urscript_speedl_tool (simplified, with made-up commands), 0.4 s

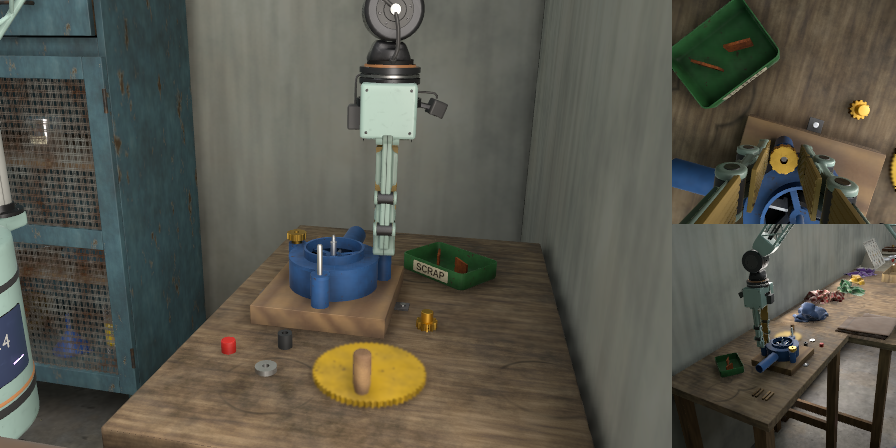R 79 303 912, 0 100 0, -9 0 -100, 36. Base. Camera 407, 0 30 95, 100 -1 0

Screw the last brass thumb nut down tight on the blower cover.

speedl(in_tool([0.000, 0.000, 0.000, 0.00, 0.00, -1.53]), a=5)
rq_move(202)
set_base([0.000, 0.000, 0.000])
